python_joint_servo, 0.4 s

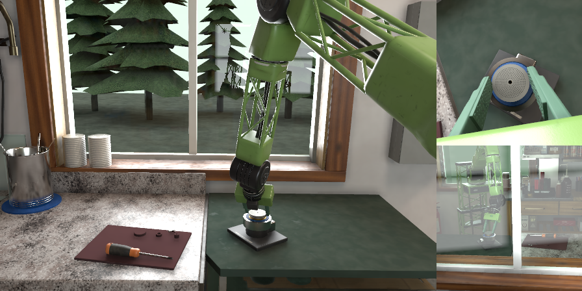R joints 11 58 108 -124 30 -18, 905 -260 91, 39 -50 -77, -79 -62 0, 57. Torso joints 885. Base. Camera 69 490 581, 79 -56 -24, -57 -82 1
arm.servo_j([0.184, 1.008, 1.893, -2.161, 0.529, -0.314])
arm.gripper.move(0.057)
torso.move(0.885)
base.move(0.000, 0.000, 0.000)

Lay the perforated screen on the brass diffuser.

arm.gripper.move(0.072)
